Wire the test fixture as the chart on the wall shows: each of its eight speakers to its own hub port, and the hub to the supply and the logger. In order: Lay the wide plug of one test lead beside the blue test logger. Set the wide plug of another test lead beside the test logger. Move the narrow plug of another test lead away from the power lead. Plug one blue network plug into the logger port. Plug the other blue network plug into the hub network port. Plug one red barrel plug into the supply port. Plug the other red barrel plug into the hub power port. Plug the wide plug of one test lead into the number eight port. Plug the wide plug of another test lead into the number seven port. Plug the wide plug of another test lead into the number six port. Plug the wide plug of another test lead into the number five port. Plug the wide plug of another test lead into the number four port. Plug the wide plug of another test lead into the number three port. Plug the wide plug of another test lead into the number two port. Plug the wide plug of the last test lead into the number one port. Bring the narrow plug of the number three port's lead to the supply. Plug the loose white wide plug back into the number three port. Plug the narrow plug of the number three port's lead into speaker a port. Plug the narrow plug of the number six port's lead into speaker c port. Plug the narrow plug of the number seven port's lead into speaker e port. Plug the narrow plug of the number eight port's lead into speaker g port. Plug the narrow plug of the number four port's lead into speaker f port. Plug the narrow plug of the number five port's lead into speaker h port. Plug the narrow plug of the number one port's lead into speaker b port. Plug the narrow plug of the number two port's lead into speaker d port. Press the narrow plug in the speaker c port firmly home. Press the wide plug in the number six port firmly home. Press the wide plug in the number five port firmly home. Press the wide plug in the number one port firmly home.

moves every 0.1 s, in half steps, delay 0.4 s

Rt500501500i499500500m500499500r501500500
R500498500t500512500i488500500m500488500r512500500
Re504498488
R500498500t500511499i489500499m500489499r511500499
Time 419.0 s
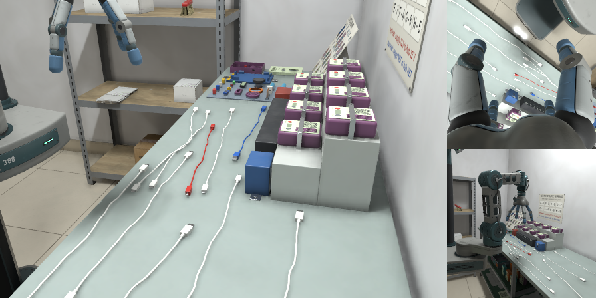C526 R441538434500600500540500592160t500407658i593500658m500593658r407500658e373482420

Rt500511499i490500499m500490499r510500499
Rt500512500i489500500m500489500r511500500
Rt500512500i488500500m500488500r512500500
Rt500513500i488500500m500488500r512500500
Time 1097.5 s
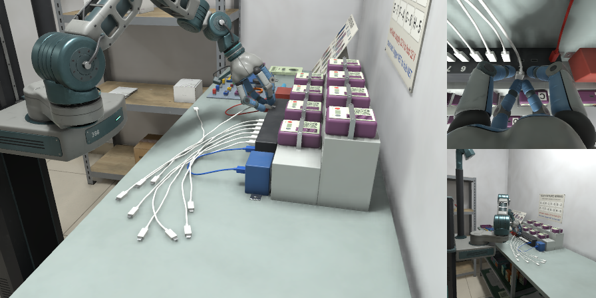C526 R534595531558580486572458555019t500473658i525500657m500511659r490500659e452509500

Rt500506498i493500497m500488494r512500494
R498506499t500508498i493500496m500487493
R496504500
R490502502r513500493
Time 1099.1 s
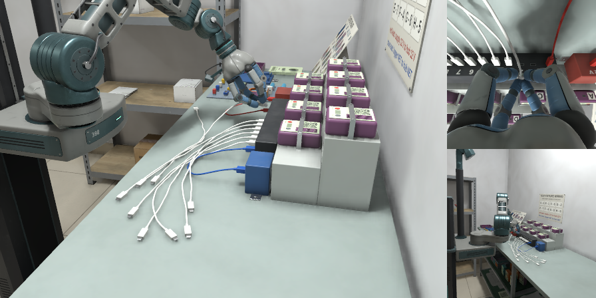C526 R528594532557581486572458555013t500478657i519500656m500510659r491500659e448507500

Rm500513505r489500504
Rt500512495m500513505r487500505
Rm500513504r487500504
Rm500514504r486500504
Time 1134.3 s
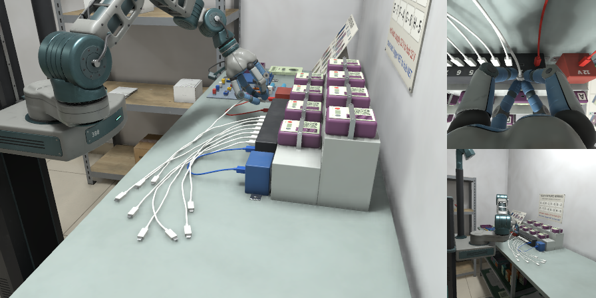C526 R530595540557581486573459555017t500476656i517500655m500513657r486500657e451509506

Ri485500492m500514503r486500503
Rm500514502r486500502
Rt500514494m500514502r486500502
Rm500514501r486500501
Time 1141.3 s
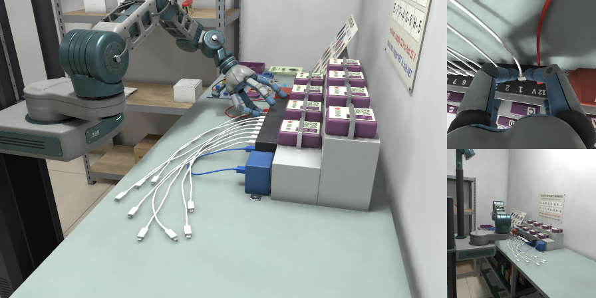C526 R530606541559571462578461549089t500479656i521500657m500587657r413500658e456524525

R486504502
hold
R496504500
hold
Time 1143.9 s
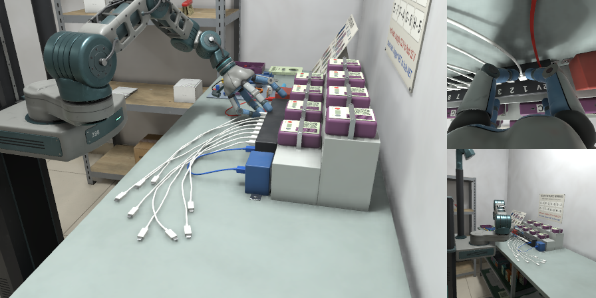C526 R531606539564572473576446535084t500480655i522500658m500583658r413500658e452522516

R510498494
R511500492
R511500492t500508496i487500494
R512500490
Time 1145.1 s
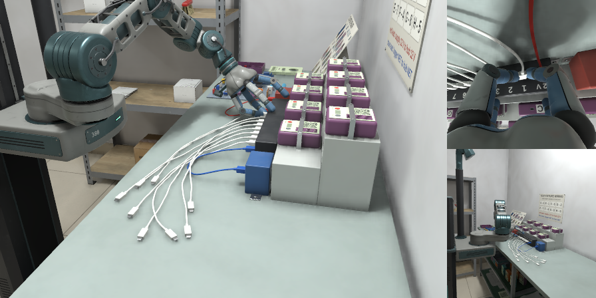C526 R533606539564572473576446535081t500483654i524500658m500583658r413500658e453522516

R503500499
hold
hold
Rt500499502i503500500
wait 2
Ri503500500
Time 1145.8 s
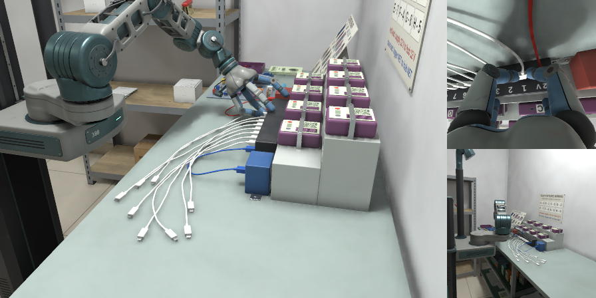C526 R533606539564572473576446535081t500483654i524500658m500583658r413500658e453522516

Rt500501501
Rt500500501i503500500
Ri503500500
Rt500500501i503500500
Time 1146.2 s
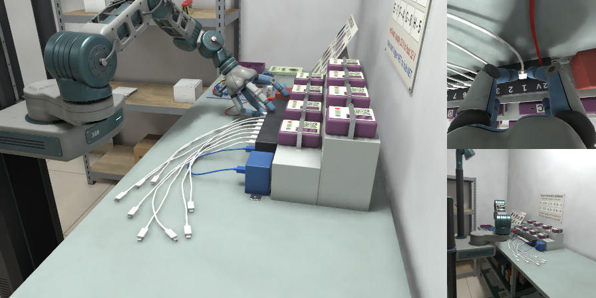C526 R533606539564572473576446535083t500481656i526500658m500583658r413500658e453522516

Ri504500501
Rt500500501i506500502
Ri507500502
hold
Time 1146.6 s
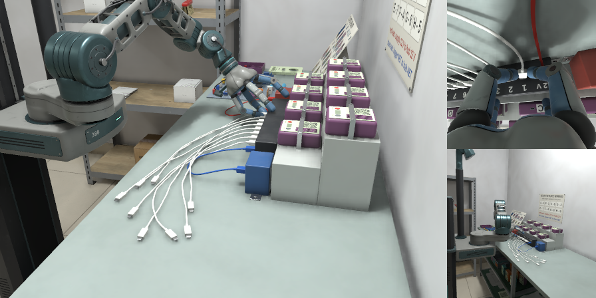C526 R533606539564572473576446535084t500480657i527500657m500583658r413500658e453522516

Ri507500502
R499502502i509500503
R496502503i510500503
R492502503497496501500i511500503
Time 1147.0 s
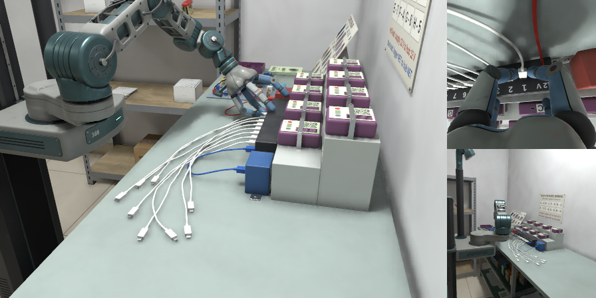C526 R533606539564572473576446535084t500480659i528500657m500583658r413500658e453522516

R487502504495488502500
R483502507492480503500i507500502
R479502505490474502500i502500500
R480502503490472502500i496500498
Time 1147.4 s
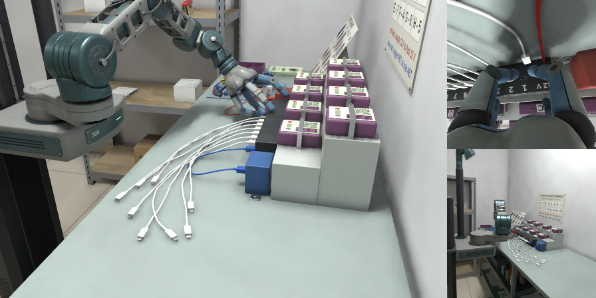C526 R532606539564572473576446535084t500480659i531500659m500583658r413500658e453522516

R486502502493478501500i495500498
R493502501495486502500i495500498
R497500501
hold
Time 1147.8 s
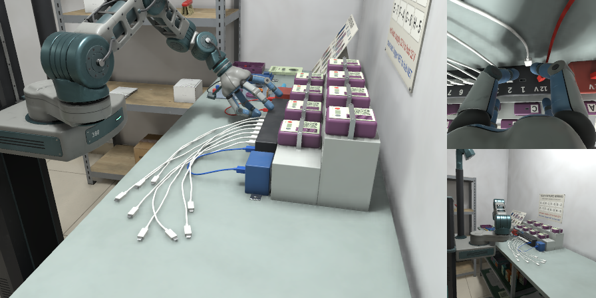C526 R528606540567571480569450552084t500480659i535500660m500583658r413500658e449519513

hold
hold
Rt500506499i493500501
hold
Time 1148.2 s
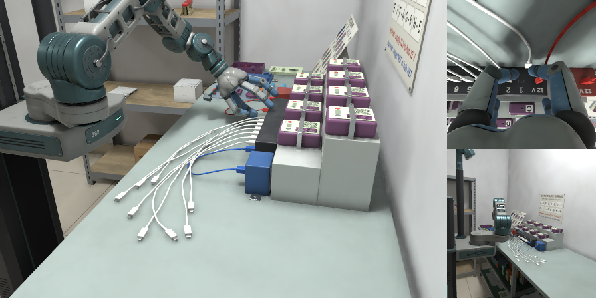C526 R527606540568571482566452558084t500480659i531500658m500583658r413500658e448518512

Rt500505499i493500501
Ri492500500
Ri491500499
Ri491500499
hold
Ri497500499
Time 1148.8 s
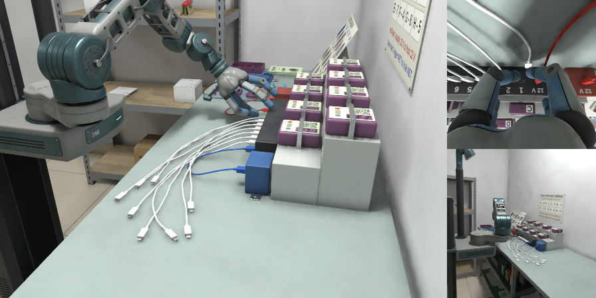C526 R527606540568571482566452557078t500486657i523500659m500583658r413500658e448518512

hold
hold
R503500499
R505500498
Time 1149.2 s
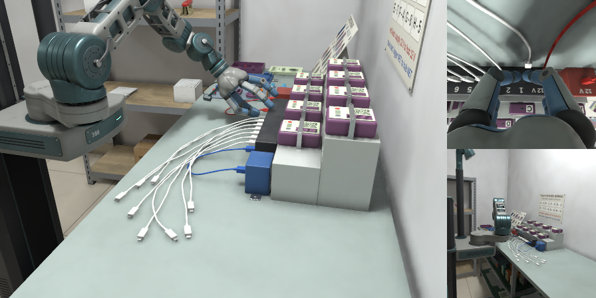C526 R527606540568571482566452557078t500486657i514500658m500583658r413500658e448518512

R508500497
R511500497
R513500496
R514500494
R511498497
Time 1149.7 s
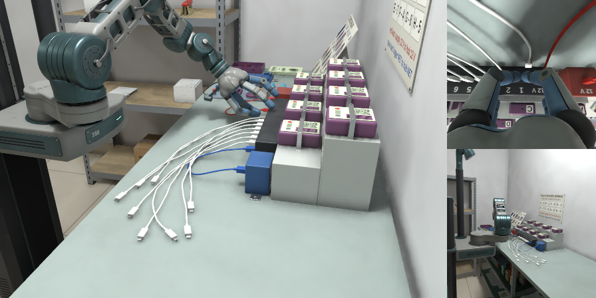C526 R528607540568571482566452557078t500486657i513500657m500583658r413500658e449518512

R508498497
hold
hold
hold
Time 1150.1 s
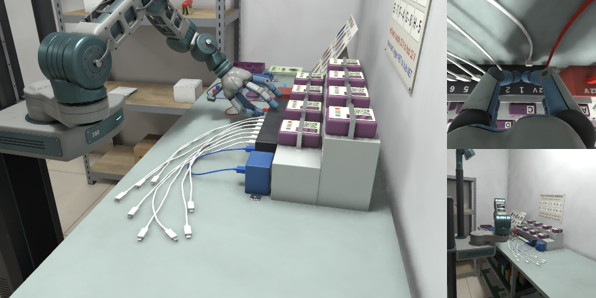C526 R531606539568571482566452557078t500486657i513500657m500583658r413500658e450518512

R497500501
R497502501
R496502503
hold
R497500501
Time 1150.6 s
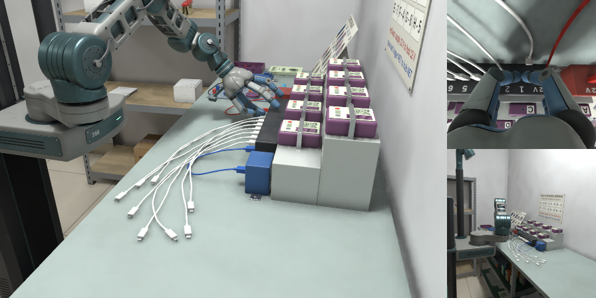C526 R531606539568571482566452557078t500486657i513500657m500583658r413500658e451518512

hold
hold
hold
Rt500489500i507500500
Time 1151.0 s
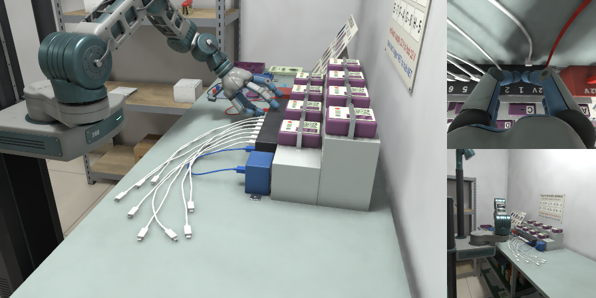C526 R531607539568571482566452557078t500486657i513500657m500583658r413500658e450518512

hold
Rt500492500i507500500
Ri506500500
hold
hold
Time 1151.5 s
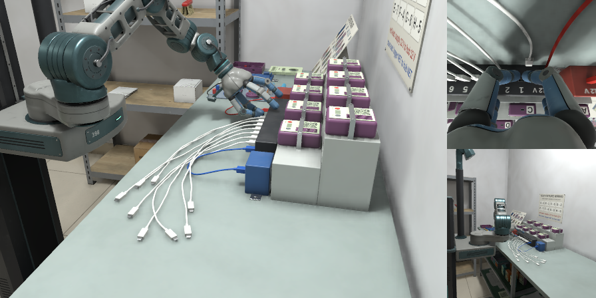C526 R531607539568571482566452557086t500478657i518500657m500583658r413500658e450518512

hold
hold
hold
R498494499
R496488500
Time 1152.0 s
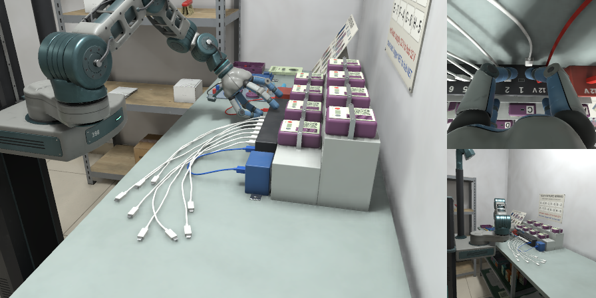C526 R531607539568571482566452557088t500476657i524500657m500583658r413500658e450518512

R495478502502500505500
R496470503503500515500
R503466499508500529500
R505466498510500541500e529474461
R508468497510500546500
R510470498510500546500
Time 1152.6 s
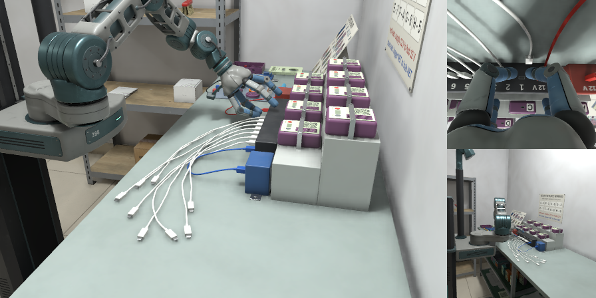C526 R530603540566573483567453557088t500476657i524500657m500583658r413500658e450514510

R507476499510500537500
R505484498507500526500
hold
R503498499
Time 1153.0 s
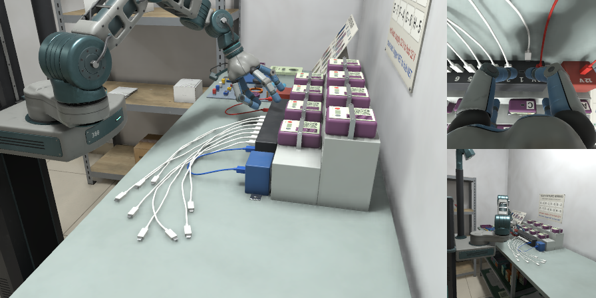C526 R530598540546588488577467555088t500476657i524500657m500583658r413500658e455511504

hold
hold
R496496500t500505500i496500500m500496500r505500500
R489490503
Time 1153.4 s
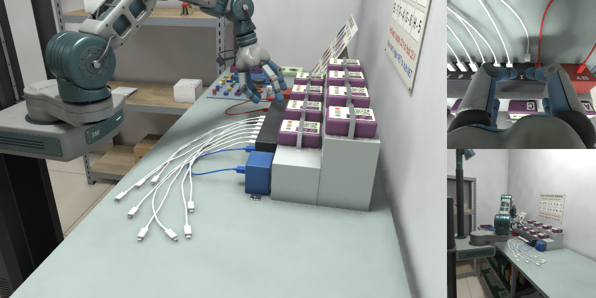C526 R531594540528596492582481554088t500476657i524500657m500583658r413500658e461510501

R481488506t500505500i495500500m500496500r504500500
R472492510500500496500t500505500i495500500m500496500r504500500
R463502515497500492500t500505500i495500500m500496500r504500500
R457510518497500489500t500505500i495500500m500496500r504500500
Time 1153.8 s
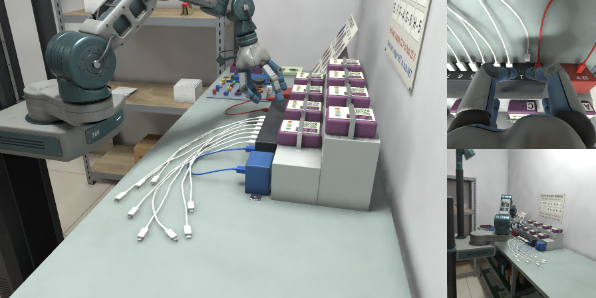C526 R530594540528596492582480553084t500478657i522500657m500581658r416500658e460509501

R455518522496500487500t500505500i495500500m500496500r504500500
R459522519496500487500t500505500i495500500m500496500r504500500
R470518514498500490500t500505500i495500500m500496500r504500500
R482512509498500495500t500506500i495500500m500496500r504500500
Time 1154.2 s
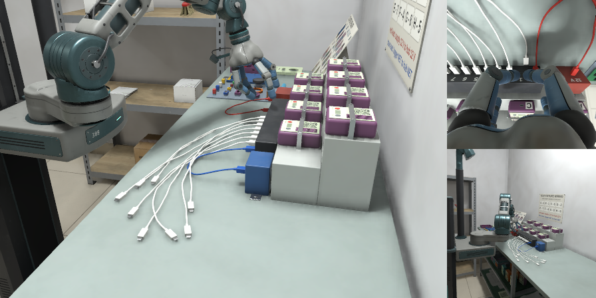C526 R524593542532594491581478554073t500485658i516500657m500576658r421500658e455507502

R491506504499500497500i494500500m500496500r504500500
Ri494500499m500496500r504500500
Ri494500498m500496500r504500500
Rm500496500r504500500
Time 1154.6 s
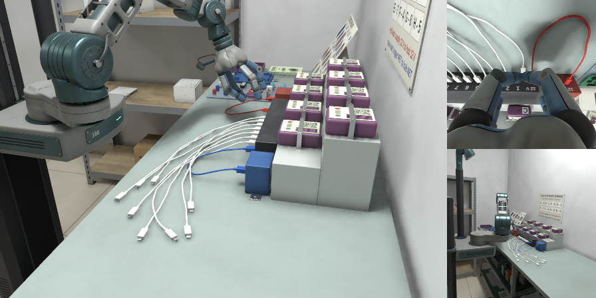C526 R517597546540591490579472554063t500490658i512500658m500572658r425500658e450507505

Rm500496500r504500500
Rm500496500r504500500
R503504499t500503498i495500498m500496500r504500500
R504512500m500495500r504500500
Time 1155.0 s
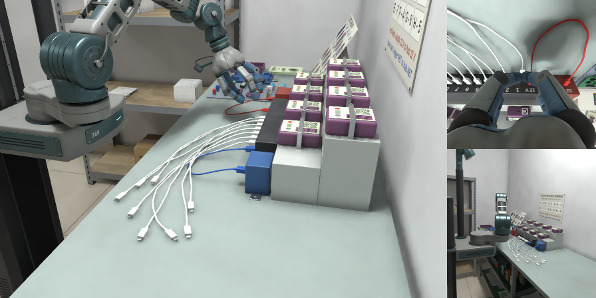C526 R516597546540591489579471554057t500491659i511500660m500566658r431500658e449507505

R509522500500498500500m500495500r505500500
R514530498m500495500r505500500
R514530498500498500500i496500498m500495500r505500500
R512524499m500495500r505500500
R506512501m500495500r505500500
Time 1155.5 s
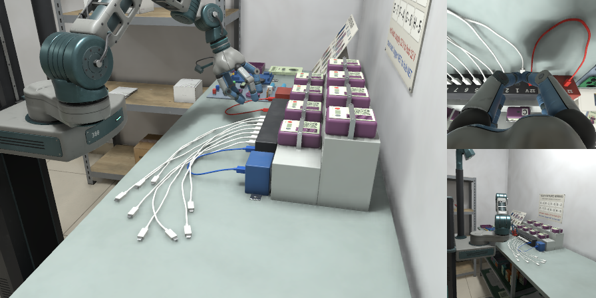C526 R517599546540591489579471554052t500490659i511500660m500561658r435500658e450508506

R503504499t500502499m500495500r505500500
Rt500502498m500495500r505500500
Rm500495500r505500500
Rm500495500r505500500
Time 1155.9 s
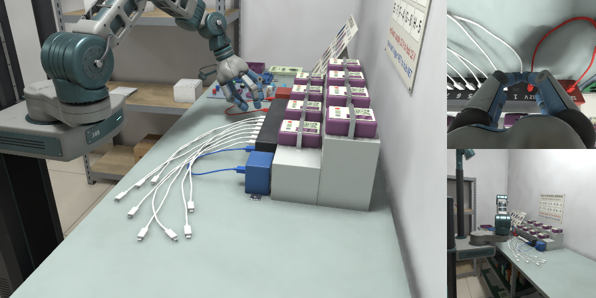C526 R519605546540591490578472555046t500490659i511500660m500556658r441500658e453511507

Ri497500498m500495500r505500500
Rm500494500r505500500
Rm500494500r505500500
Rt500502499m500494500r505500500
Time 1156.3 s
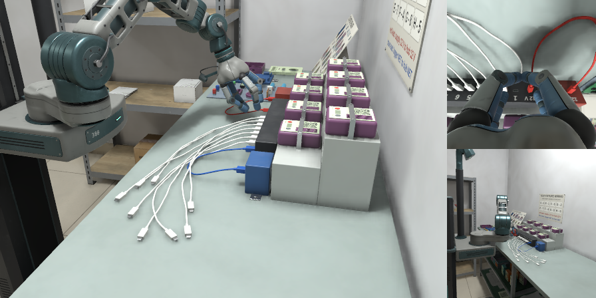C526 R519605546540591490578471555042t500490659i511500660m500551658r446500658e453511507

Rm500494500r506500500
Rt500500499m500494500r506500500
Rt500499499m500494500r506500500
Rm500494500r506500500
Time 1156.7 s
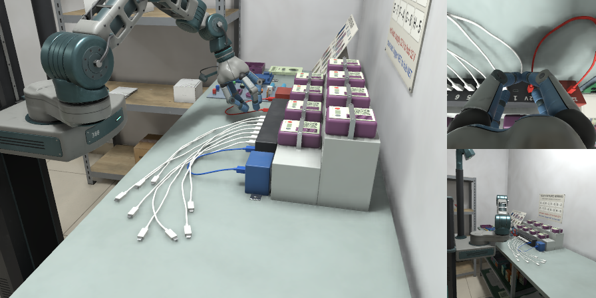C526 R519605546540591490578471555035t500490658i511500659m500544658r452500658e453511507

Rt500499500m500494500r506500500
Rt500498500i500500499m500494500r506500500
Rm500494500r506500500
Rm500494500r506500500
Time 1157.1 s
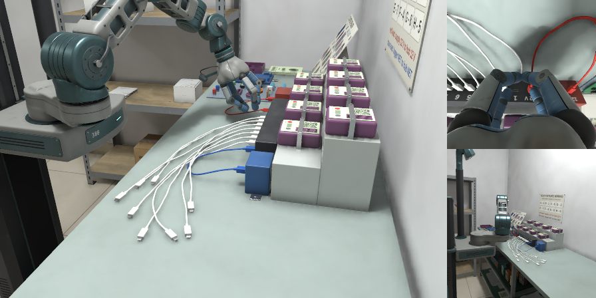C526 R519605546540591490578471555029t500489658i511500659m500537658r459500658e453511507

Rt500499500i500500499m500494500r506500500
Rm500494500r506500500
Rm500494500r506500500
Rm500494500r506500500
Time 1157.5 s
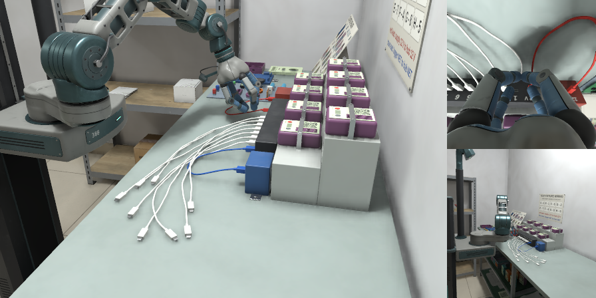C526 R519605546540591490578471555024t500486658i512500658m500529658r467500658e453511507

Rm500494500r506500500
Rm500494500r506500500
Rm500494500r506500500
Rt500501500m500494500r506500500
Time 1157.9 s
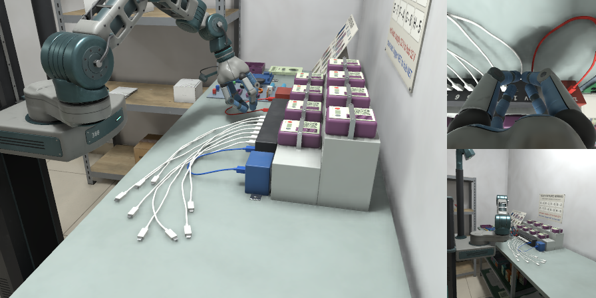C526 R519605546540591490578471555018t500486658i512500658m500523658r473500658e453511507

Ri499500500m500494500r506500500
Rm500494500r506500500
Rm500493500r506500500
Rm500494499r506500500
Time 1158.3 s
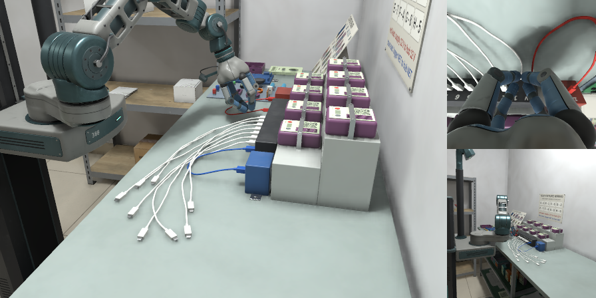C526 R519605546540591490578471555011t500486658i512500658m500516658r480500658e453511507

Rr507500499
Rt500502499i497500498m500495497r504500498
Rt500505498i492500497m500490495r508500496
Rt500508496i488500494m500485492r512500493
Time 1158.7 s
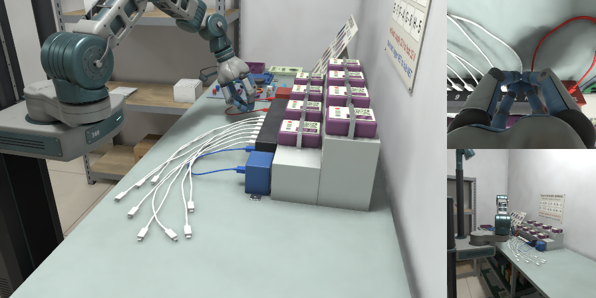C526 R519605546540591490578471555005t500486658i512500658m500511659r487500658e453511507

Rt500508496i487500493m500484491r513500492
Rt500502499i495500497m500491496r506500497
R503504499m500492496
R505510498r505500497e504512502
R510520498t500504500i496500499m500497498r505500499e507518504
R513528497e508520502
R513532497t500505500i495500499
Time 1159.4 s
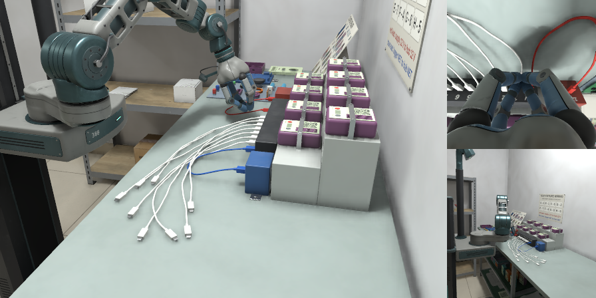C526 R519605546540591490578471555002t500489657i511500658m500509659r489500658e453511507

R511530497t500503498i496500498m500493497r505500497
R508524497t500505497i493500496m500489495r509500495
R504518500t500509495i488500493m500485492r514500492
R498514499t500510495i485500492m500482491r517500491
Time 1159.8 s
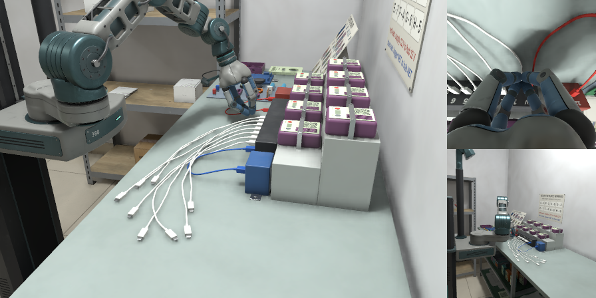C526 R521609546540591490578471555003t500489658i512500658m500511659r488500659e454514508

R494512499t500510495
R485512499i485500493
R474512498
R466514496
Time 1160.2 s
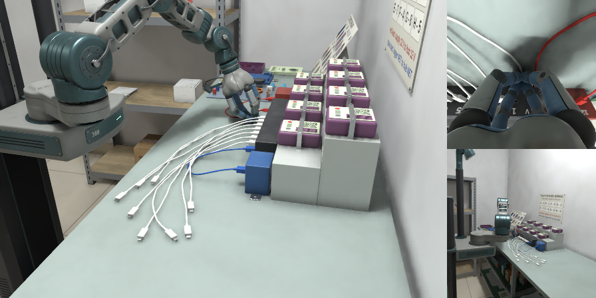C526 R523614545541591490578471555000t500490658i511500658m500509659r489500659e456517509

R462514496m500482490
R460514495
R457514496
R458514494
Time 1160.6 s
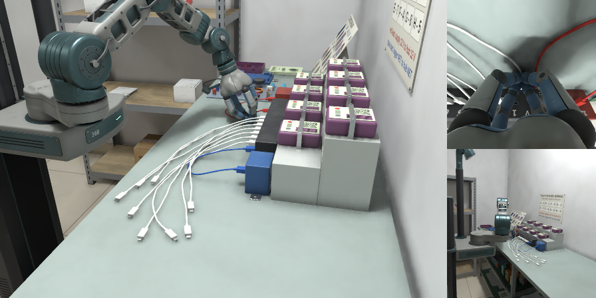C526 R520614545541591491578470555000t500490658i510500658m500509660r489500659e453516508

R460512495
R464510495
R469506495
R477496497
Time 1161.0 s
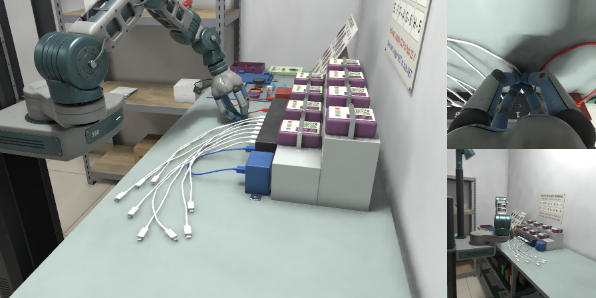C526 R514614545542590491578470555000t500491658i510500658m500509659r489500659e450514507

R487480498
R496462500
R498448499i485500492
R500452500
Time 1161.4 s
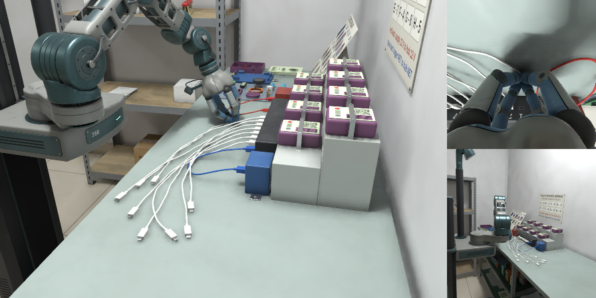C526 R507614545541591490578470555000t500490658i510500658m500509659r489500659e446512507

R500464500
R500480500m500483490
hold
Rt500506497i491500495m500489494r511500495
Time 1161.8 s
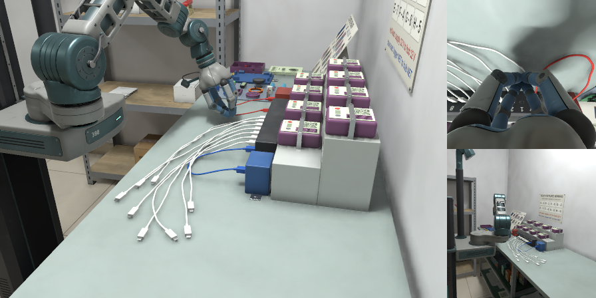C526 R505606544541591490578471556000t500490658i511500658m500509659r489500659e444507504

Rt500504498i494500496m500492495r508500496
Rt500504498r508500496
R504502497
R508506493500500496500t500504498r508500496
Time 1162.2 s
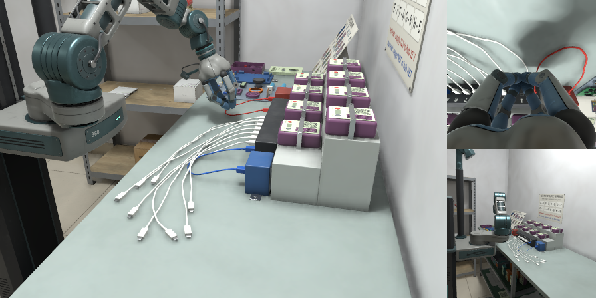C526 R505602544540591490578471555001t500490658i511500658m500510659r489500659e443506503

R515512488497500492500m500492496
R520518483497502489500i494500497e498518504
R519518485498502490500r507500496
R513512488499502493500
R506506492
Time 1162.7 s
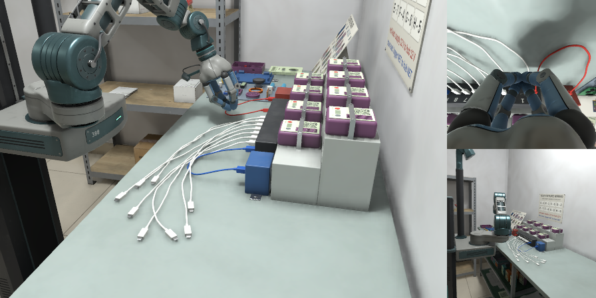C526 R507603543543590489577470556001t500490658i511500658m500510659r489500659e444506504

R504504497499500497500
Rt500503498
Rm500493496r507500496
hold
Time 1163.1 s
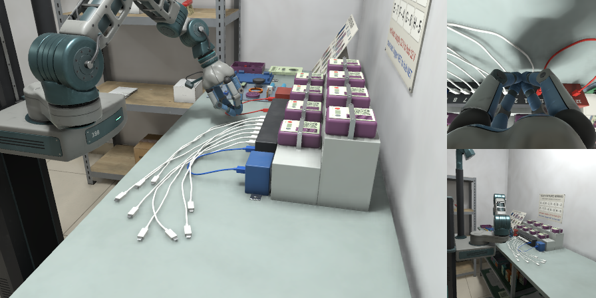C526 R510606540547587488577466555001t500490658i511500658m500510659r489500659e444509504

R500504500i495500497
R500512500
R500522500
R500530500r506500496
R500530500
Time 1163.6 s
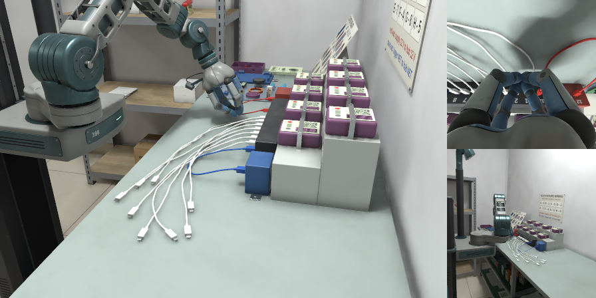C526 R510606540548587487576466555002t500489658i511500658m500510659r489500659e444509504

R500524500
R497516501t500503498
R495510502m500494496r506500497
R488506505
